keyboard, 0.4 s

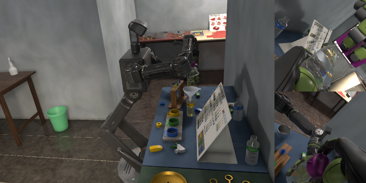R 321 525 1548, 0 100 1, 42 -1 91, 61, tips 15 9 125, 24 85 126, 6 85 126, -10 40 66, -22 39 59. L 298 622 1516, -79 3 -61, -61 -3 79, 25, tips 14 -13 123, 22 -60 127, 4 -47 124, -13 -54 120, -29 -71 109. Base. Camera 1642, -5 41 91, 99 11 0

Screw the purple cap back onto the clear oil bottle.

R> s1 x25 thumb 0 -1 -1 index 0 -4 -1 middle 0 -3 -1 L> x15
